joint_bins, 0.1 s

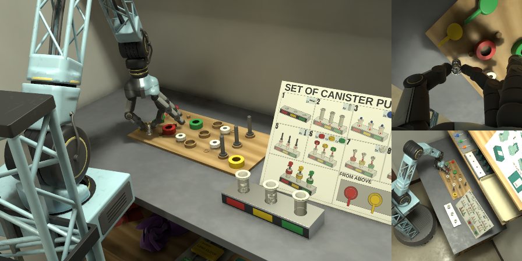R joints 0 28 10 120 -9 33 75, 606 73 924, 0 -1 -100, 52 -85 1, 17, tips 0 -21 175, 30 110 169, 0 18 177, -30 111 168. Torso joints 504. Camera -602 -660 1637, 80 37 -48, 37 -92 -10

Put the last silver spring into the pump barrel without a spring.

139 123 133 135 126 127 124 3 128 128 128 128 128 128 128 128 128 128 128 128 128
